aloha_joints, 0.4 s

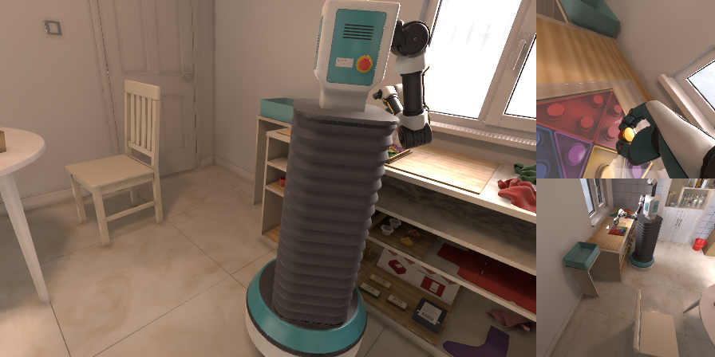R joints 2 21 118 14 -81 15, 443 -318 920, 0 0 -100, 100 -10 0, 18, tips 15 33 124, 24 65 125, 6 67 125, -10 42 56, -22 42 51. Torso joints 408. Base. Camera -1011 168 1215, 92 5 -40, 9 -99 7
[0.036, 0.369, 2.056, 0.245, -1.422, 0.257, 0.19, 0.015, 0.033, 0.124, 0.024, 0.065, 0.125, 0.006, 0.067, 0.125, -0.010, 0.042, 0.056, -0.022, 0.042, 0.051, 0.408, 0.000, 0.000, 0.000]

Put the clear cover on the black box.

[0.019, 0.227, 2.085, 0.130, -1.449, 0.195, 0.03, 0.016, 0.041, 0.122, 0.024, 0.061, 0.125, 0.006, 0.063, 0.124, -0.011, 0.043, 0.056, -0.022, 0.042, 0.051, 0.408, 0.000, 0.000, 0.000]
